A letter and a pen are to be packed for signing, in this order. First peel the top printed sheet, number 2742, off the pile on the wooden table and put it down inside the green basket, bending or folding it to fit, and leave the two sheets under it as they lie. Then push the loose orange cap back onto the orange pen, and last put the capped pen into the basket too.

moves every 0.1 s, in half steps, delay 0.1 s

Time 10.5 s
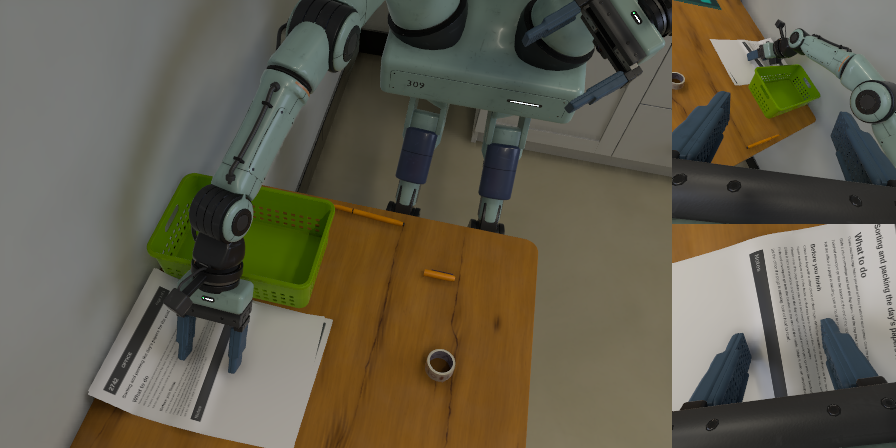C553 R458708343487586451403500526063e499632435 L571625406414535463450459577094e650564484

hold
R502506502500500500500
hold
hold
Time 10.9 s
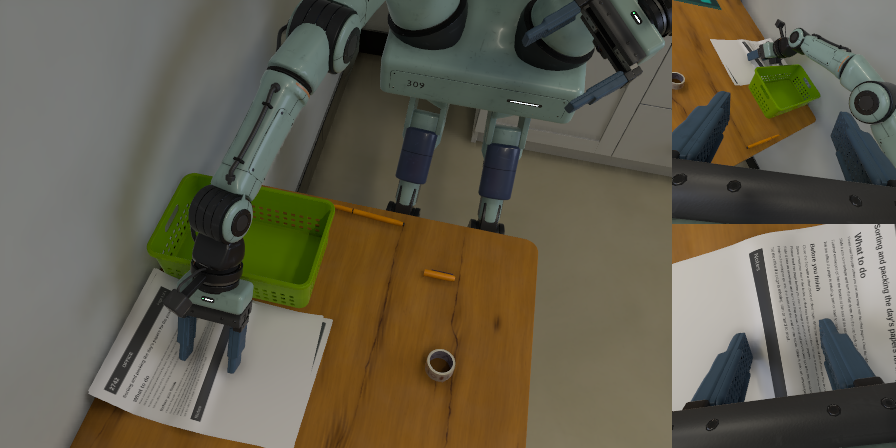C553 R459708343487586451403500526063e499632435 L571625406414535463450459577094e650564484

R500506500500500500503
hold
hold
R500506502502500498497
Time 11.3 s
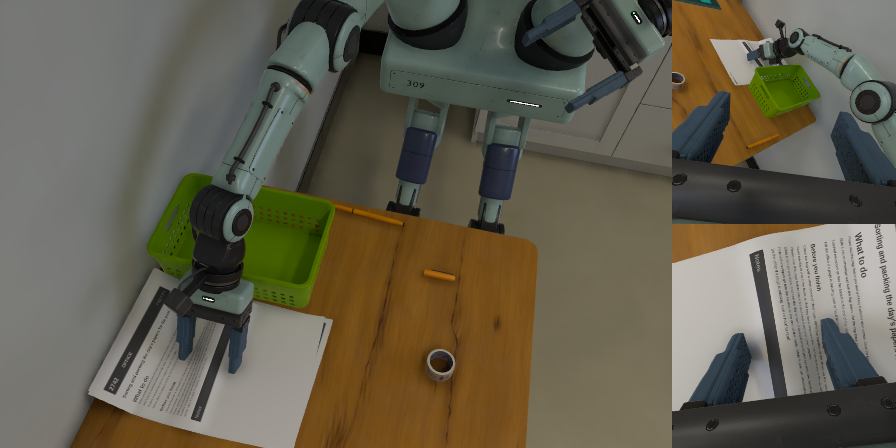C553 R458708343487586451403500526066e499632435 L571625406414535463450459577094e650564484

hold
hold
hold
hold
R502506500500500500490
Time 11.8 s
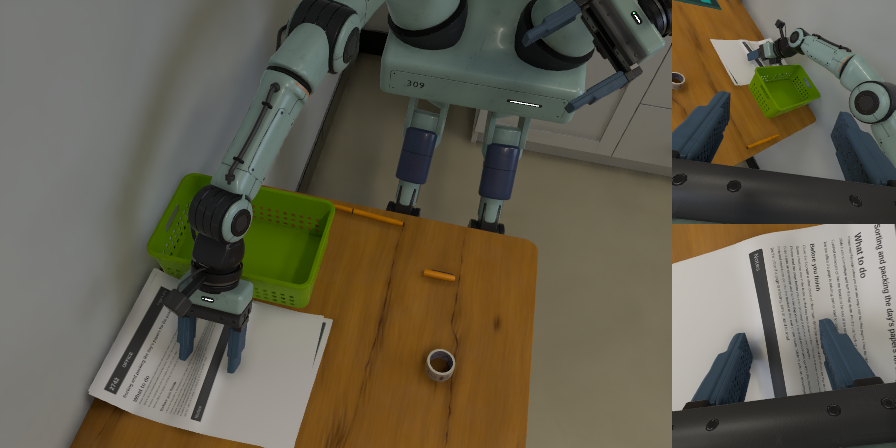C553 R458708343487587452403500526063e499633435 L571625406414535463450459577094e650564484

R502506500500500500490
R502506500500500500490
hold
R502504500
hold
